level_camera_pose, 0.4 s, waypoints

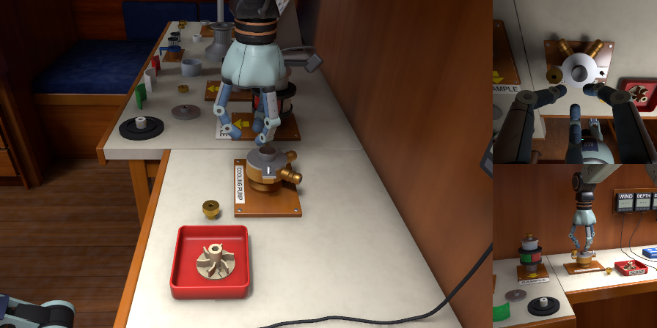R 15 298 533, 0 100 0, -45 0 -89, 31, tips 0 -23 146, 21 11 147, -20 12 146. Camera 410, 1 56 83, 100 -2 0
R504575383500600500455500411031t500500500i500500500m500500500

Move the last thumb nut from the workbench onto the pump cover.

R497575374499600500535500406032t500499500m499500500
